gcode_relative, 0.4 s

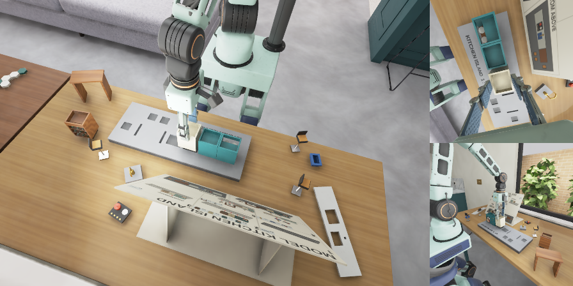R 394 -39 130, -3 0 -100, 100 0 -3, 53. Base. Camera 760 115 679, -52 -10 -85, -29 96 6

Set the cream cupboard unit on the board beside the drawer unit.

G91 G1 X-0.6 Y4.7 Z-3.6 A0.5 B0.1 C0.0 S46.9
